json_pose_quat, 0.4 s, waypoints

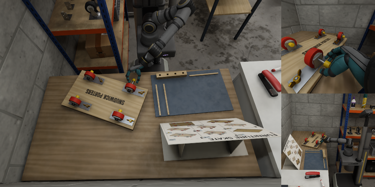R 480 -116 59, 67 -14 -73, -17 -99 3, 33, tips 12 16 104, 20 62 105, 5 62 105. Base. Camera 973 -34 890, -44 -4 -90, 1 100 -5
{"arm": {"position": [0.480, -0.116, 0.059], "rotation": [0.045, 0.927, -0.073, 0.366], "gripper": 0.033, "thumb": [0.012, 0.016, 0.104], "index": [0.020, 0.062, 0.105], "middle": [0.005, 0.062, 0.105]}, "base": [0.000, 0.000, 0.000]}

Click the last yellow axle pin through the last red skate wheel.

{"arm": {"position": [0.452, -0.106, 0.061], "gripper": 0.034, "index": [0.020, 0.063, 0.105], "middle": [0.005, 0.063, 0.105]}}
